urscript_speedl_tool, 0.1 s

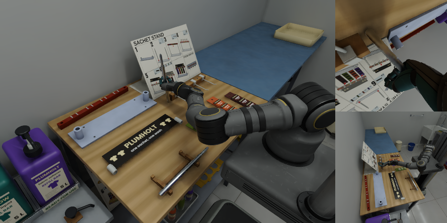R 14 514 895, -10 -8 99, -98 20 -8, 0, tips 12 35 104, 18 43 106, 3 42 105. Base. Camera 628, 3 63 78, 100 -4 0

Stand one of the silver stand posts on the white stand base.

speedl(in_tool([0.000, 0.000, 0.000, 0.00, 0.00, 0.00]), a=5)
rq_move(255)
set_thumb([0.000, 0.000, 0.000])
set_index([0.000, 0.000, 0.000])
set_middle([0.000, 0.000, 0.000])
set_base([0.000, 0.000, 0.00])
